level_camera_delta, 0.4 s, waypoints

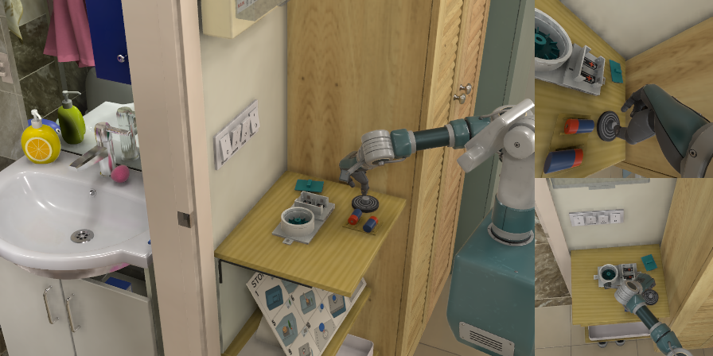R 226 1083 1680, 25 95 21, -61 -2 79, 18, tips 15 24 124, 15 69 125, 7 44 74, -10 41 66, -21 39 60. Base. Camera 1155, -1 53 85, 100 1 0

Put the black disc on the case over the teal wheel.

R524524513500504499499t500500500i500500500m500500500r500500500l500500500 B500500500
